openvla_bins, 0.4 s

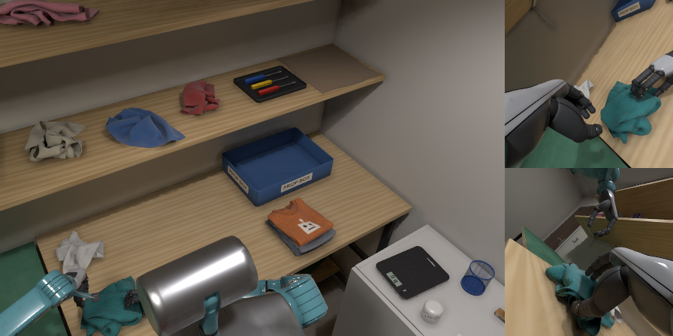R -357 436 1417, -76 50 41, -64 -57 -51, 54, tips 14 13 124, 21 81 125, 4 82 125. L -474 362 1271, -4 76 65, 17 65 -74, 23, tips 15 -28 124, 21 -66 125, 4 -66 125. Base. Camera 1311, 4 -76 -65

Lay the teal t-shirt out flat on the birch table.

115 128 128 128 125 130 144 128 128 128 128 128 128 128 128 128 128 128 128 128 128 128 62 128 128 128 128 128 128 128 128 128 128 128 128
